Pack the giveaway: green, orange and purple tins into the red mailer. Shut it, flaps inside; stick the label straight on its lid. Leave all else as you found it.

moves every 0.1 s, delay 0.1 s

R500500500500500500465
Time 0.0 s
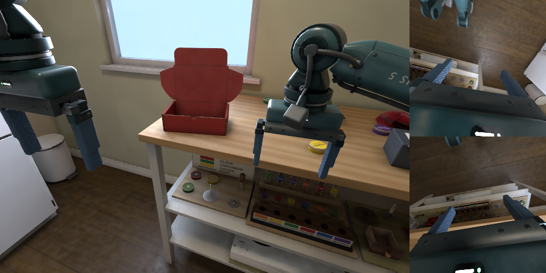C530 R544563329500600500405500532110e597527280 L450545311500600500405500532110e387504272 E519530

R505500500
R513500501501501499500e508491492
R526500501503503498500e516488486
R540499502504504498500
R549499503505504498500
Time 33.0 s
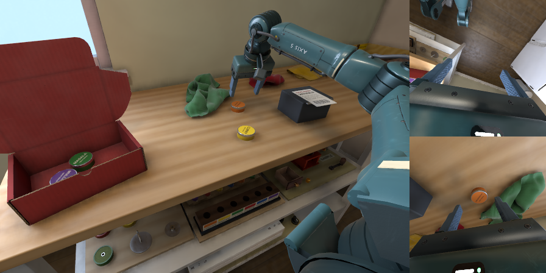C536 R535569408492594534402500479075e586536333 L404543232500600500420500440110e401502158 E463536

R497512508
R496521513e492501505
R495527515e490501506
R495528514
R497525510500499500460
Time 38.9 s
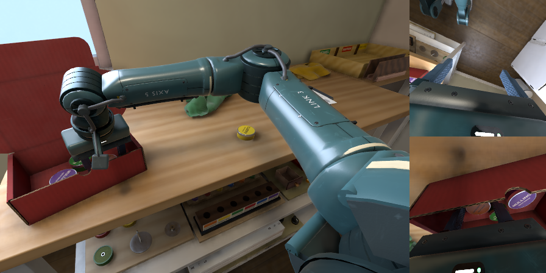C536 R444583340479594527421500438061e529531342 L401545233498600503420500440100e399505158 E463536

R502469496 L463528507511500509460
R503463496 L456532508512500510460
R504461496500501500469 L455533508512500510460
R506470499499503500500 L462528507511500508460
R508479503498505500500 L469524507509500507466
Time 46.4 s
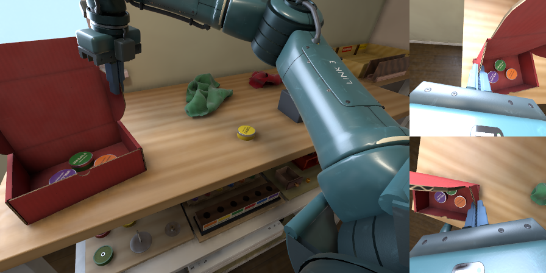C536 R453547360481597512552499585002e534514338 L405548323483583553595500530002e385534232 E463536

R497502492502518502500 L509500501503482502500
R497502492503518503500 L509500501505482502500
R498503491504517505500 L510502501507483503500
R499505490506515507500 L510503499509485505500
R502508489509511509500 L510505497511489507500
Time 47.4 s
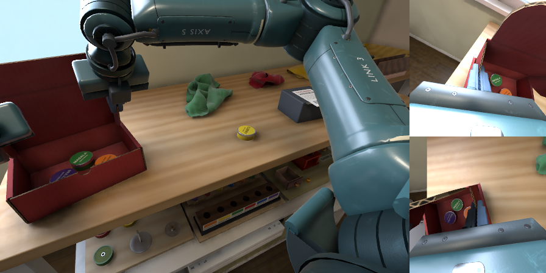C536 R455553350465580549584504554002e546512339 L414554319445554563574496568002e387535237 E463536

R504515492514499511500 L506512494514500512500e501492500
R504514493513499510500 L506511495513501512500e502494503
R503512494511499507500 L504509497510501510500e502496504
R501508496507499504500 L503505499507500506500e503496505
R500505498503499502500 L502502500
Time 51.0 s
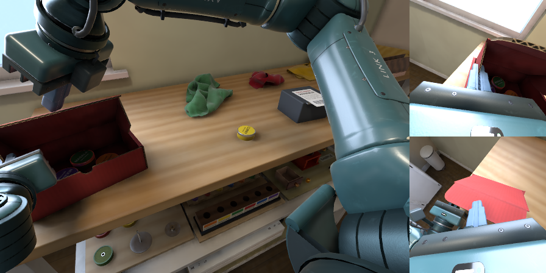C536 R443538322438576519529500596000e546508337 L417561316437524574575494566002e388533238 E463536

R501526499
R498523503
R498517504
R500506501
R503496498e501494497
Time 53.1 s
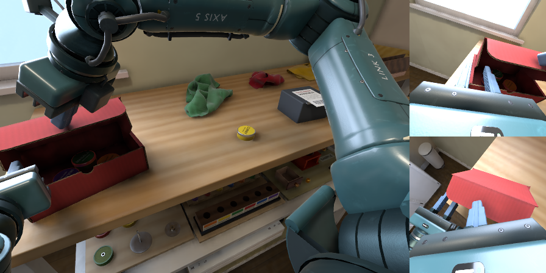C536 R444544321438576519529500596000e547509337 L423558306440524577579500561028e390521237 E463536

hold
hold
hold
L493501498498501498500e496492488
L485501496496502495500e491486474
L473501492493502491500e482490455
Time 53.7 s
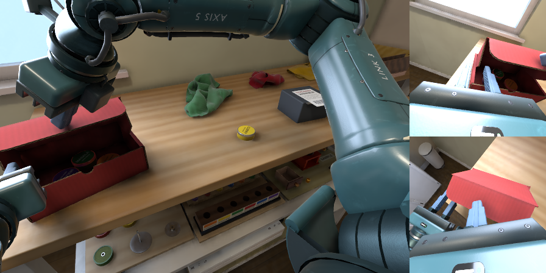C536 R444543321438576519529500596000e547509337 L420558305442528577580499560028e389517232 E463536

L463502488490503487500e476501437
L458502487489503485500e477510431
L459503489488504486500e485512438
L464503498488505486500e493510457
L471502510488505486472e498502480
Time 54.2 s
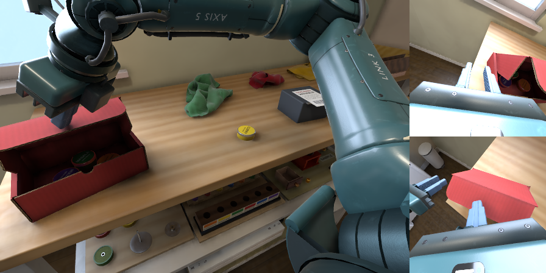C536 R444543321439576519529500596000e547509338 L400560301458556571582490556028e379521201 E463536

L481502524488506487500
L487503535488507487500
L492504540488507487500
L493503543488507487500
L497506542487507488500
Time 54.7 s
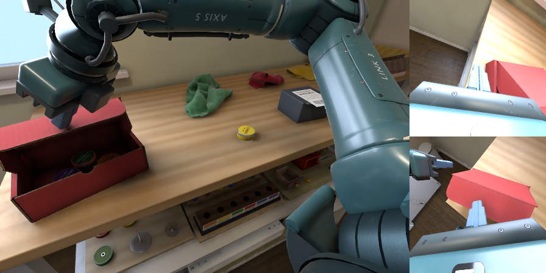C536 R444544321438576519529500596000e547509337 L393561316481577561585482550000e381519209 E463536

L502508542487507488500
L513514539488507488500
L523519537489506487500
L530523536489506488500
L532523532489506489500
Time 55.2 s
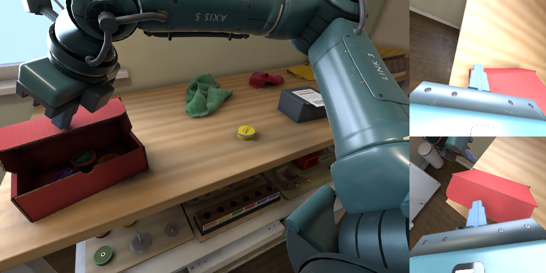C536 R444544321439577519529500596000e547509337 L402569340510591540585471543000e393525243 E463536

L528518522492505492500
L520512511495503494500
L512506501
R500501500 L508502495
R501505500 L504500495
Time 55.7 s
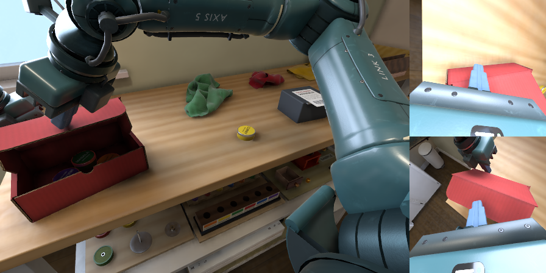C536 R444544321438576519529500596000e547509337 L412575345521593531585467541000e400530253 E463536

R502511500 L501500498
R501516502 L501500500499500500500
R500519503
R499521502
R498520502
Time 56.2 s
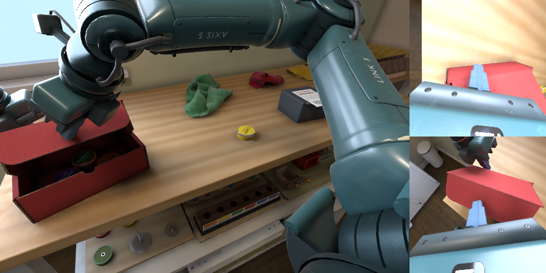C536 R445551321438576519529500596000e548513339 L412574345521593531585467542000e400530253 E463536

R497520505
R495520506
R496521505
R498520502
R500520499
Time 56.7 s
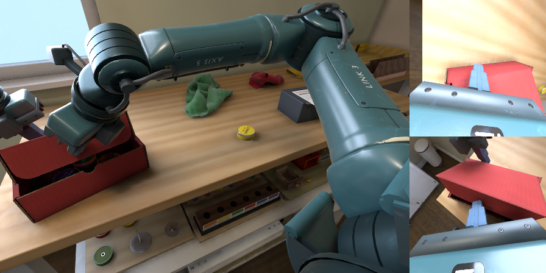C536 R444561322438576519529500596000e547517341 L412574345521593531585467542000e400530253 E463536

R502520498e499504501
R502518496
R502514496
R501509498
hold
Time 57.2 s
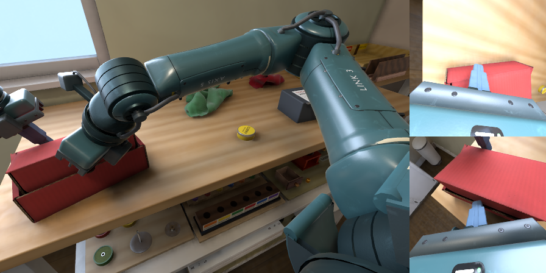C536 R445568320439577519529500596000e547519341 L412574345521593531585467542000e400529253 E463536

hold
hold
R505498497499499500500
R511493494500498500500
R508478497500498500500
R500464503
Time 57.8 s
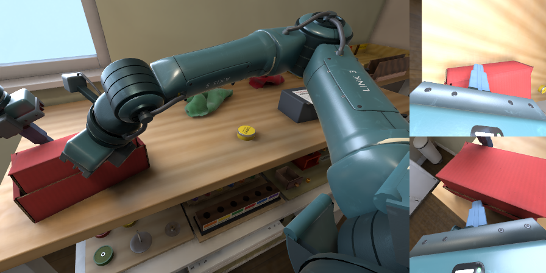C536 R448566319438577518528500596000e550518341 L412574345521593531585467542000e400529253 E463536

R489463514
R481473523
R481493524e489499500
R485513519e491505502
R493523508
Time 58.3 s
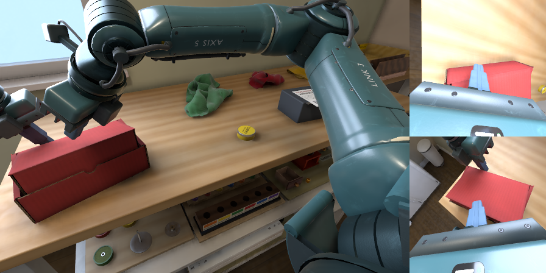C536 R441554328439577517527500596000e546516340 L412574345521593531585467542000e400529253 E463536

R501525499
R504523495
R504522496
R503519497
R502515498
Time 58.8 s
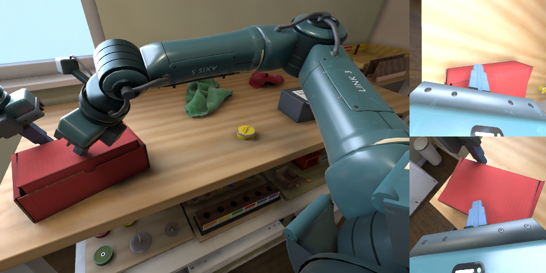C536 R441566328438577517527500596000e546521342 L412574345521593531585467542000e400529253 E463536

R501510498
hold
R500501500
hold
R500500500
R500494500 L499500501501500500500
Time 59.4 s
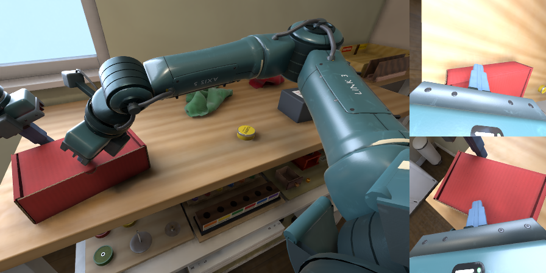C536 R442569327438577517527500596000e546522342 L412574345521593531585467542000e400529253 E463536

R502485502501500500538 L498499502501500501500
R513477509504500499500e515488496 L497498503502500502500
R527476516506499497500e527488494 L497496504503500503500
R539486522509499496500e537496494 L496493505504500503500
R545497526511500495500e542504494 L496490506505500504500
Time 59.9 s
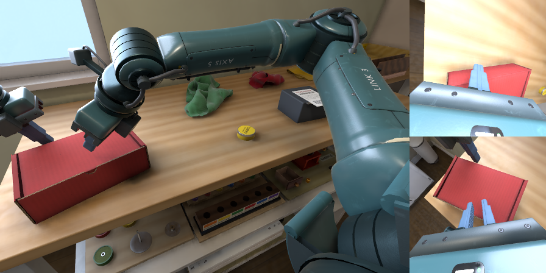C536 R450560332440577522526493596024e553518341 L411573346518592534586468541000e400529253 E463536

R548502529512500494500e544510493 L496484505507500505500
R548503529512499494500e544512490 L498479502507500506500
R548503528512499495500 L498477501507501506500
R548503528512500495500 L500479500506502505500
R548502528512500494500 L500483498505503505500
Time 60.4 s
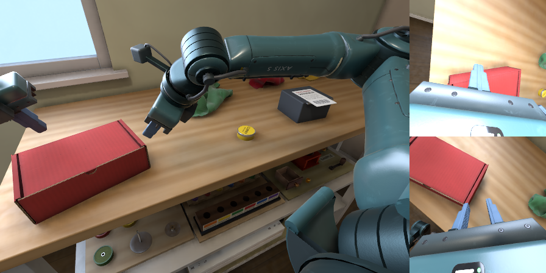C536 R476561347447576539523469592038e577524336 L410563348509589545589472536000e398524249 E463536

R548502526512500494500 L502487495504505505500
R549502525512500495500 L502492494503507505500
R551502523512500495500 L502496494503508504500
R551501521512500494500 L503497493502508504500
R551501519512500494500 L503497493502507504500
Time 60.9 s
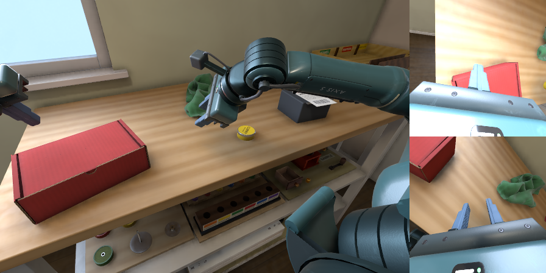C536 R503562360454570555519447583038e599537323 L410558345507586550595478524000e395521244 E463536

R551501517512499494500e528532461 L503497493502507504500
R552501516512499495500 L502497493502507504500
R552501514512500495500 L503497493502508504500
R553501511512500494500 L503497493502508503500
R554500509512500494500e512530451 L502497493502507503500
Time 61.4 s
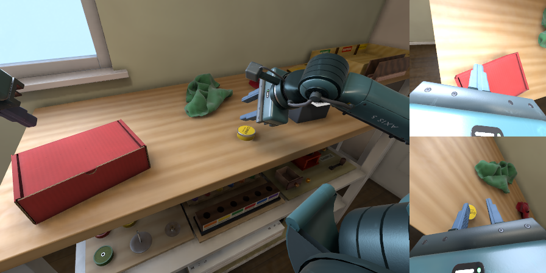C536 R534563369461559571511427567038e616558295 L412557341508584553599486508000e392520239 E463536

R554500508512500495500e507529451 L503497493502507504500
R554500508512499495500e504525452 L503497493502508504500
R555500507512499494500e501520454 L503498493501508504500e497496493
R554500507512500494500e498516459 L503498493501507504500
R553501507512500494500e496514464 L503497493502507504500
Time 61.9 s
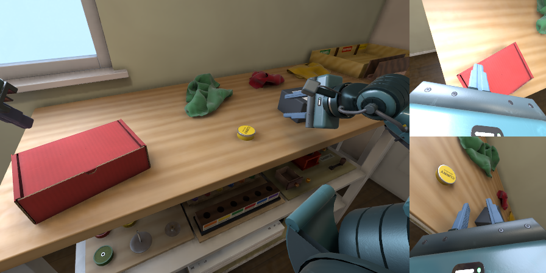C536 R563563373465545582503413549038e618570270 L414555337509583554600493494000e390519235 E463536

R554501507512500494500e495513469 L502497494502507504500
R553499506512499495500e494512476 L502497494502506503500
R553499506512499495500e493512483 L502498495501505503500
R550499506511500495500e493513490 L502499496501504502500
R537500505508500496500 L501499498501503501500
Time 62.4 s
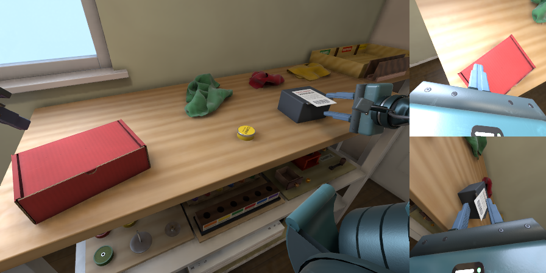C536 R592563376468530590494405530038e614577259 L415554334510582556599499483000e388519232 E463536

R523500503506500497500 L501500499500502501500
R511500501
L500500500500500500500
hold
hold
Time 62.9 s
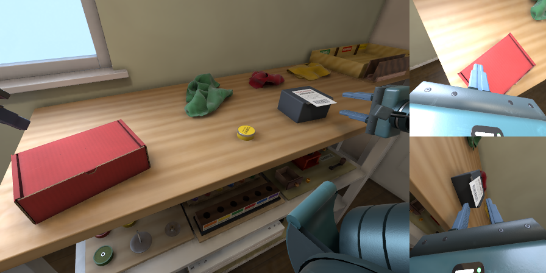C536 R598563377468526591492403524038e613579258 L415553334510582556598500482000e388519232 E463536

R498502505
R495503510
R492505516
R491506520e502499516
R492507520e501499517
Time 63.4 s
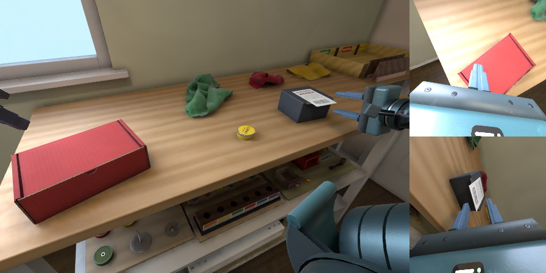C536 R596565382469526591492403525038e614578261 L415554334511582556598500482000e388519232 E463536

R493506518e501498515
R494504514e501498512
R496503511
hold
R500501502
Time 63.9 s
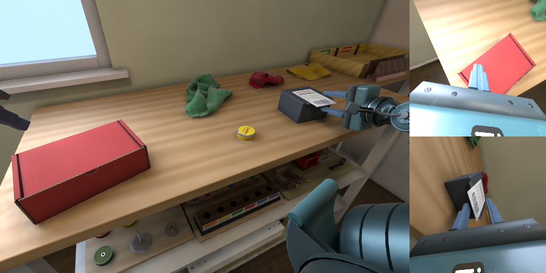C536 R593568390468526591492403525038e615577269 L415554334511582556598500482000e388519231 E463536

R500500500
R500500500500500500462
hold
hold
hold
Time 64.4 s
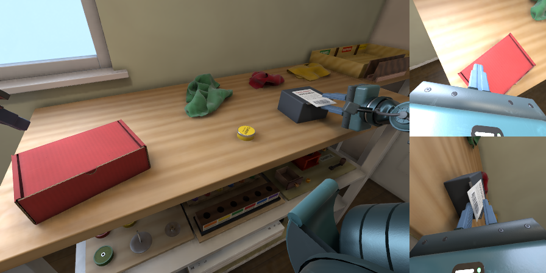C536 R593568390469526591492403525015e615577269 L415554334511582556598500482000e388519232 E463536

hold
hold
hold
hold
hold
hold
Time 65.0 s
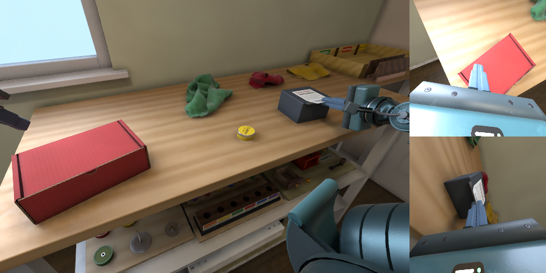C536 R593568390469526591492403525000e615577269 L415554334511582556598500482000e388519232 E463536

R500492499
R501484497
R502476494
R501471492e503493502
R495465489e503493503
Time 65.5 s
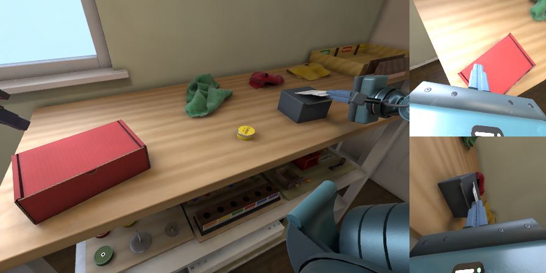C536 R593558388469526591492403525000e616574270 L415554334511582556598500482000e388519232 E463536

R487461487500499500500e504491504
R470469488500498500500e504489506
R453479490500497500500e504489508
R445485491500497500500e503491512
R444487490500496500500e502491516
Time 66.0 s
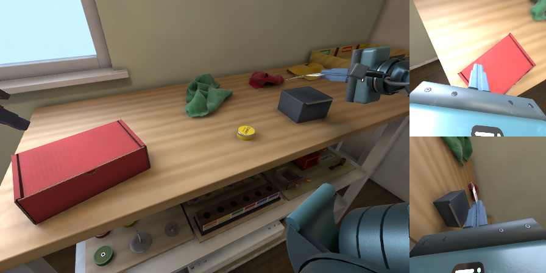C536 R578544383466526590491404525000e618570272 L415554334511582556598500482000e388519232 E463536

R444487490500496500500e501490522
R444487491500496500500e500488527
R444487491500496500500e498485532
R445487491500496500500e496482535
R445488490500496500500e493479538
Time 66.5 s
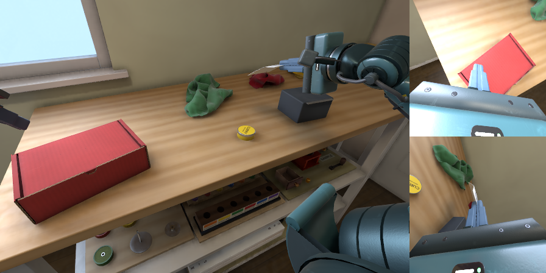C536 R548537378460526588489404524000e618563285 L415553334511582556598500482000e388519232 E463536

R445488489500496501500e489474540
R445490488500497501500e487473541
R445493486500497500500
R445496484500496500500
R446500482500496500500
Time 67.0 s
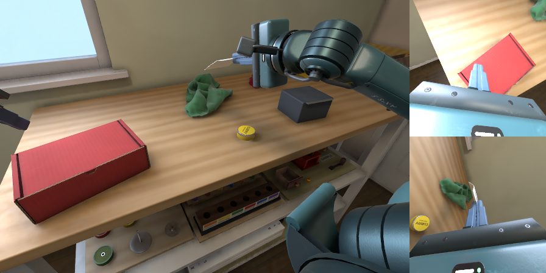C536 R518531371454526585487403523000e611549308 L415554334510582556598500482000e388519232 E463536

R447503479500496500500
R448506477500496500500
R450508475500496500500e459471533
R451511473500496500500e454470530
R452513471500496500500
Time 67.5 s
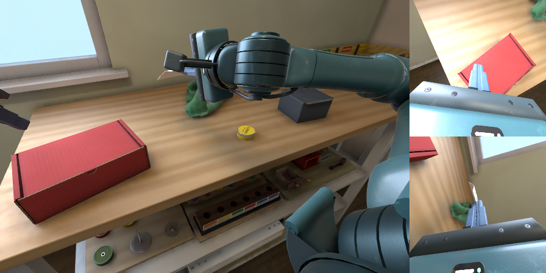C536 R487535357448526581486403521000e588529331 L415554334510582556598500482000e388519232 E463536

R453516471499497500500
R453517470499497500500
R454517470500496500500e437486516
R454517469500496500500e435490511
R454517470500496500500e435493505
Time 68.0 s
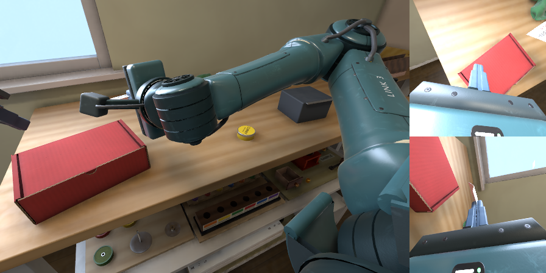C536 R464543343444526578484403521000e561522340 L415554334510582556598500482000e388519232 E463536

R454517471500496500500e437497500
R457515472500496500500
R468512478
R479508485500498500500
R490504493
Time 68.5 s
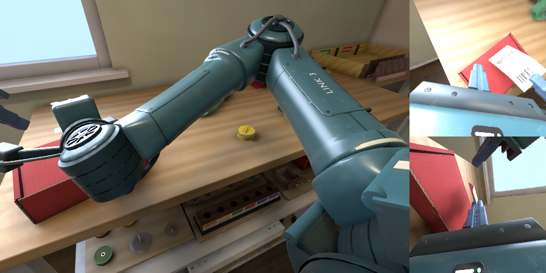C536 R442551329439526575483403520000e527521340 L415554334511582556598500482000e388519232 E463536

hold
hold
R500505500 L506502504
R499512499 L513504510
R499520498e493505500 L521507516
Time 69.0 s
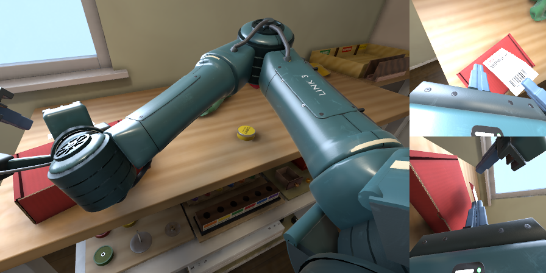C536 R441553328439526575483404520000e526522340 L418554336511582556598500482000e389519234 E463536

R498525497500499501500e490499497 L525510519500499500500
R499524498e491499497 L522518516
R500520499e492499497 L517526512
R500516500e493498497 L509525507
R500512500e494497497 L505519503
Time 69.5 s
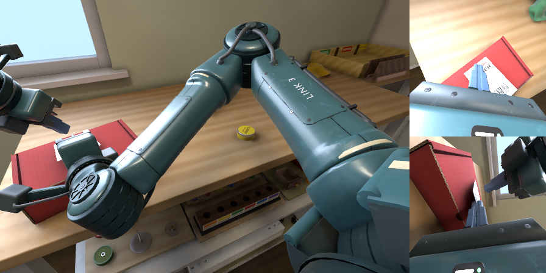C536 R441565327438525574484403520000e521522338 L428565343510582556598500483000e394522243 E463536

R500507500 L501513501
L500511500
L500506500
hold
hold
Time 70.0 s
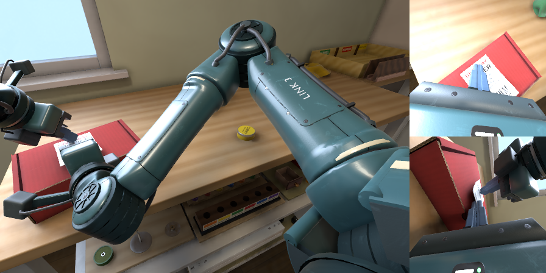C536 R441567327438526574484403520000e520522338 L428569343510582557598500483000e393524243 E463536

R500499500500500500514 L500503500
R501498499 L500504500
R505498494
R510498488499500499500e497490496
R517496484498499498500e500480493
